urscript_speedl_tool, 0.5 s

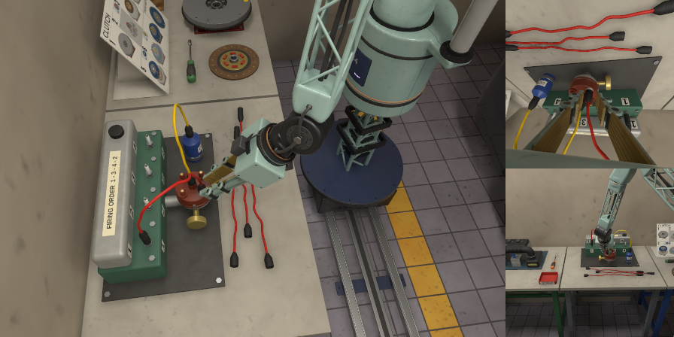R -103 835 493, -62 78 8, -13 0 -99, 33. Base. Camera 991, 0 84 54, 100 0 0

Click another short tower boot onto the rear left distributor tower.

speedl(in_tool([0.018, 0.041, -0.075, -0.39, 0.49, -0.52]), a=5)
rq_move(208)
set_base([0.000, 0.000, 0.000])
